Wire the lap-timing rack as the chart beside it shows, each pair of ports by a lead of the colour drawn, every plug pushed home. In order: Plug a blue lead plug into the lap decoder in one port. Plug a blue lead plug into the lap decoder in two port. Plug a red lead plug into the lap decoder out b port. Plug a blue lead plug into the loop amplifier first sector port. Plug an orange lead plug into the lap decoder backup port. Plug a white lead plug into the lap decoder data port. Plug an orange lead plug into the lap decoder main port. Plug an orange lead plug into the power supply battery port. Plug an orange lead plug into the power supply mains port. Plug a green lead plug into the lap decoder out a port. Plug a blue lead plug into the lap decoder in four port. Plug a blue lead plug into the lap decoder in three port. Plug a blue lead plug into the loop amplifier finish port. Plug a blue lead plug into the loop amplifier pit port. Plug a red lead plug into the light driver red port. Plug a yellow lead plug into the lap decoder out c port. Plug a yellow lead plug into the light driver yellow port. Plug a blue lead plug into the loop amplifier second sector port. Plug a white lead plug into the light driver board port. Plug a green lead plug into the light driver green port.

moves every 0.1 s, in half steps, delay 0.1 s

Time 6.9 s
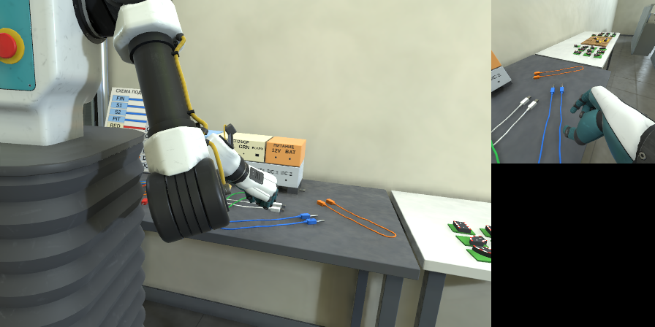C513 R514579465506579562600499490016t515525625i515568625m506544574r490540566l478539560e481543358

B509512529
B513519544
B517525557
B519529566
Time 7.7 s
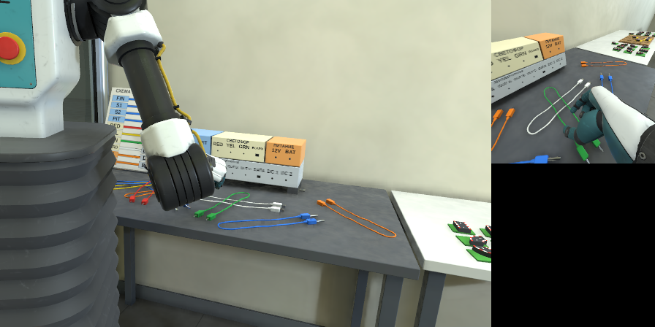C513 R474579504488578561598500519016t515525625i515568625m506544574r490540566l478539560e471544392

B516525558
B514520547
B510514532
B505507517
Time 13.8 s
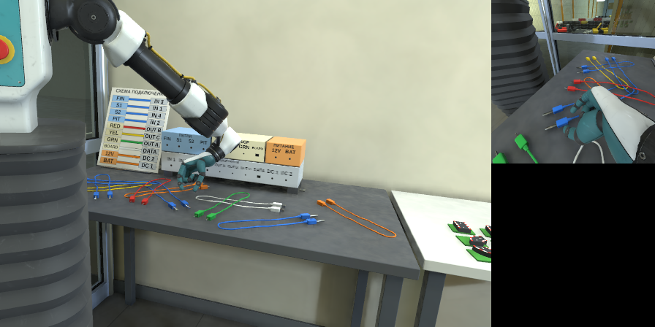C513 R459591518492579439401500513016t515525625i515568625m506544574r490540566l478539560e474525475

R488526480500494500500
R493528492
R495522497
R496518495
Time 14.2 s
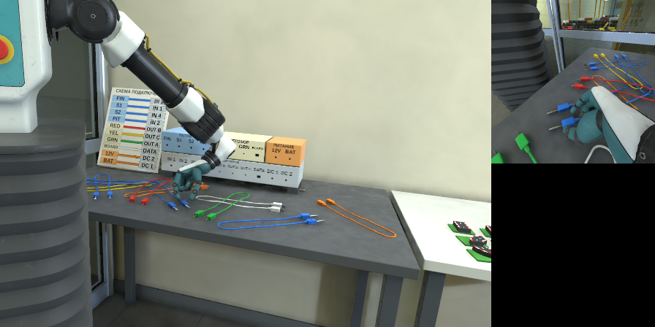C513 R457597514495579439400500508016t515525625i515568625m506544574r490540566l478539560e471529473

R494512494
R492508494
hold
hold
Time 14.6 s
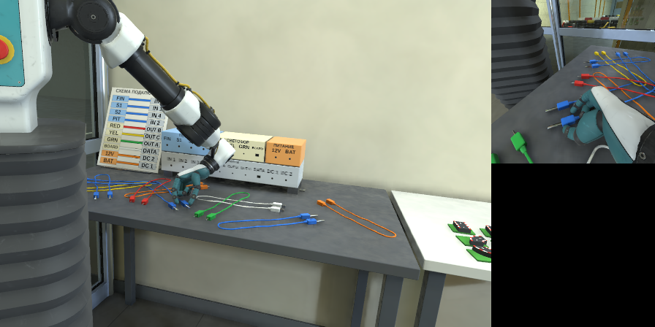C513 R457600514495579439400500508016t516525625i515568625m506544574r490540566l478539560e469531473

hold
Rt499507499i500496500
hold
Ri500496500
Rt499504500i500495500
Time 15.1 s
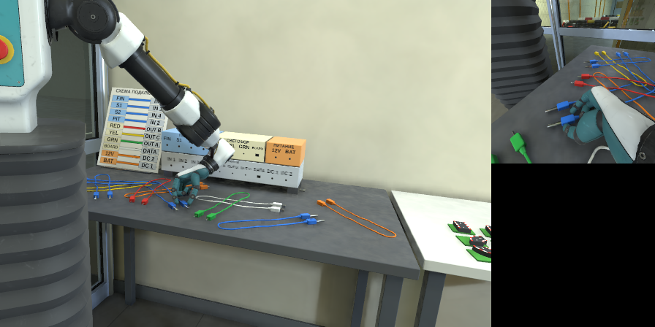C513 R456600514495579439400500508013t517527624i515567625m506544574r490540566l478539560e469531473

Ri500495500
Rt499503500i500494500
R500500496t499500500i500497499
Rt500507498i501491497m500500499r500500498l501500499
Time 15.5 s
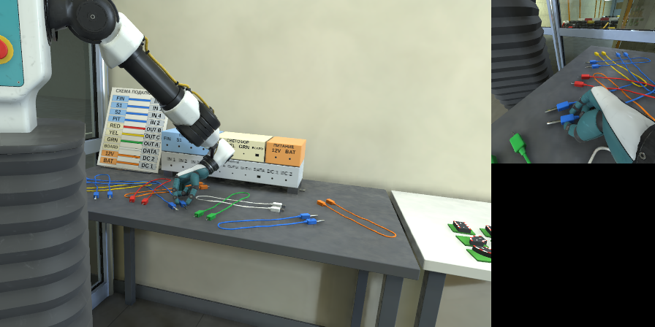C513 R456600513495579439400499508008t516531624i516564626m506544574r490540566l478539560e469531473

Rt500514495i502484494m500500497r500500497l501500497
Rt501518494i503482494r500500497
Rt500517494i503484495m500500497r500500497l501500497
Rt500517494m500500497r500500497
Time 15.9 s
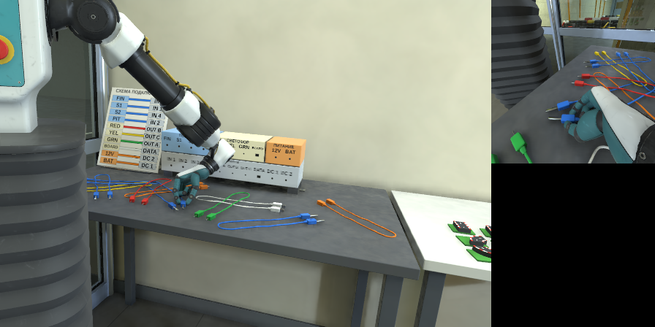C513 R456600513495579439400500508003t517533624i516560625m506544572r490540564l479539557e469531473

Ri502484494m500500497r500500497l500500498
Rm500500497r500500497l500500498
hold
R496482500t500519493i502483493m500500497r500501497l500501498
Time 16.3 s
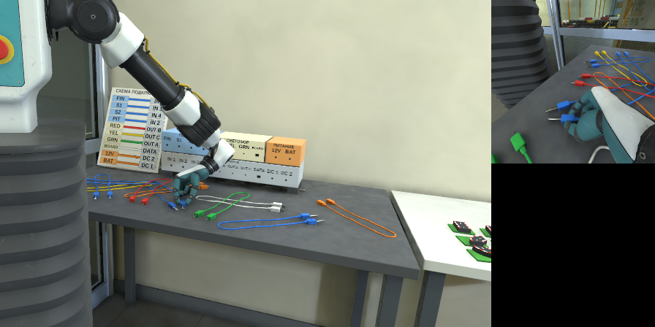C513 R456600513495579439400500508003t517534624i516560625m507544568r490540560l479540554e469531473

R493454501m500500497l500501498
R485436503t500516495i502485495m500500497l500501498
R473438508t500514496i502488496m500501498r500501499
R460450515500510500500t501516494i503486495m500501498l500501499
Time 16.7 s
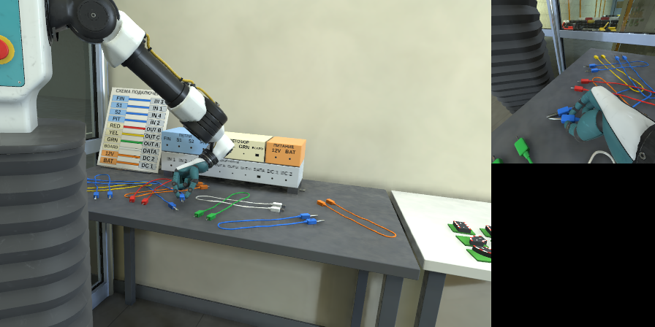C513 R455593514495579439400500508003t516534624i516560625m507544564r490540557l479541552e474527471

R450460521500530500500t500514495i502487495r499501499
R444466524500548500500t500512496i502489496r499501499
R442470523500556500500t500514495i502487495r500501499
R444472524502556501500t500516494i502485494r500502499
